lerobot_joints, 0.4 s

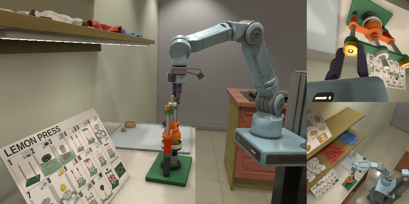R joints -34 30 -19 81 -14 84 -27, 570 203 303, 1 1 -100, -29 96 0, 29. Torso joints 597. Base. Camera 733 1178 495, -6 -97 -22, -100 6 1
{"j1.pos": -33.5, "j2.pos": 29.6, "j3.pos": -18.7, "j4.pos": 80.9, "j5.pos": -14.2, "j6.pos": 83.5, "j7.pos": -26.9, "grip.pos": 40, "t1.pos": 597.4, "forward.pos": 0.0, "left.pos": 0.0, "turn_left.pos": 0.0}

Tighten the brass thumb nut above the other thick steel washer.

{"j1.pos": -39.3, "j2.pos": 33.0, "j3.pos": -30.7, "j4.pos": 78.1, "j5.pos": -8.1, "j6.pos": 86.6, "j7.pos": 17.2, "grip.pos": 32, "t1.pos": 597.5, "forward.pos": -0.1, "left.pos": 0.0, "turn_left.pos": 0.0}
